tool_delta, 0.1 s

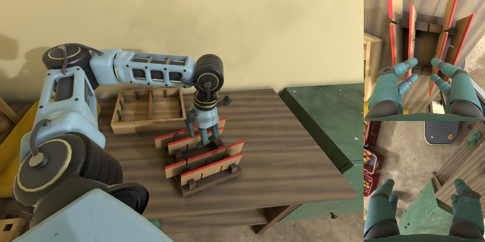R 422 242 -13, 0 100 0, -66 0 75, 112, tips 19 -66 131, 19 66 131, -19 66 131, -19 -66 131. L 58 421 351, 0 100 1, 48 1 -87, 25, tips 19 20 131, 19 -21 131, -19 -21 131, -19 20 131. Head 49 45. Camera 1364, 0 71 71, 100 0 0

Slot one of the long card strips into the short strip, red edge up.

R500500500500500500500 L504540517498500515501t500500500i500500500m500500500r500500500
